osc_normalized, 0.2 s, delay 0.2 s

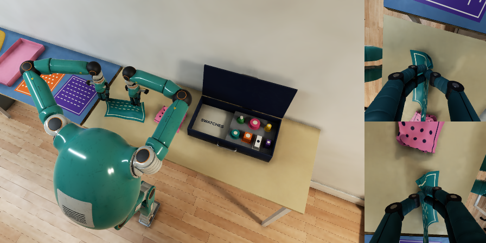R 430 26 121, -6 -1 -100, -98 -18 6, 0, tips 0 -8 146, 12 4 147, -12 4 147. L 398 214 119, -6 -2 -100, 98 17 -6, 0, tips 0 6 146, 12 -5 146, -12 -5 147. Base. Camera -221 -570 1329, 45 22 -87, 38 -93 -4

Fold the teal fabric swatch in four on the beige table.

[0.191, 0.028, -0.141, -0.029, 0.102, 0.002, 1.00, 0.000, 0.000, 0.000, 0.000, 0.000, 0.000, 0.000, 0.000, 0.000, 0.194, 0.032, -0.145, -0.017, 0.086, -0.001, 1.00, 0.000, 0.000, 0.000, 0.000, 0.000, 0.000, 0.000, 0.000, 0.000, 0.000, 0.000, 0.000]
